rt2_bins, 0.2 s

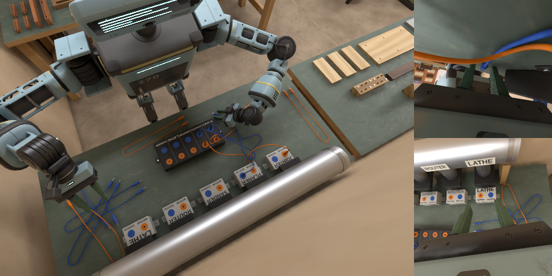R 528 -355 290, 61 10 -78, 16 -99 0, 46. L 296 201 16, -65 -45 -61, 57 -82 0, 31. Base. Camera 725 -95 935, -34 19 -92, 45 89 2

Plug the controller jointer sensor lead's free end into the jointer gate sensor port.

0 128 128 128 128 128 128 148 128 128 126 128 128 128 191 128 128 128
